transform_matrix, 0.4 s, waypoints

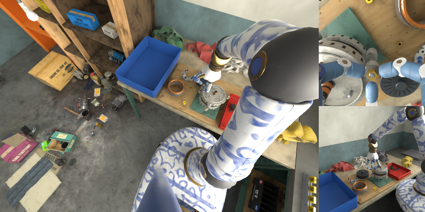R 439 143 140, 0 0 -100, 91 42 0, 22, tips 0 -19 132, 17 10 133, -17 10 133. Base. Camera -8 180 710, 35 19 -92, 48 -88 0
matrix: -0.423 0.906 -0.003 0.439 0.906 0.423 0.001 0.143 0.002 -0.002 -1.000 0.140; gripper: 0.022; thumb: 0.000 -0.019 0.132; index: 0.017 0.010 0.133; middle: -0.017 0.010 0.133
base: 0.000 0.000 0.000

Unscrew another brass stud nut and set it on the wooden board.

matrix: 0.468 0.884 0.000 0.439 0.884 -0.468 0.004 0.142 0.003 -0.002 -1.000 0.139; gripper: 0.008; thumb: 0.000 -0.011 0.132; index: 0.010 0.005 0.133; middle: -0.010 0.006 0.132
